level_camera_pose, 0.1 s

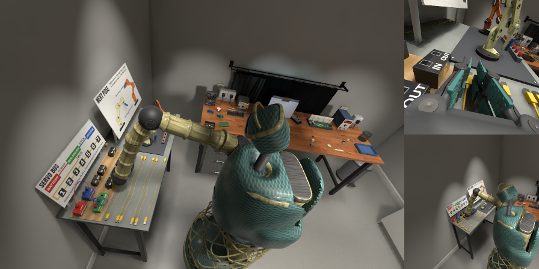R -319 1113 847, 6 26 97, 100 0 -6, 13. Base. Camera 1140, 10 70 71, 99 -15 0
R420778462506526597600500494013 B500500500

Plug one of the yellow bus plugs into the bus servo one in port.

R420775462506526596600500494000
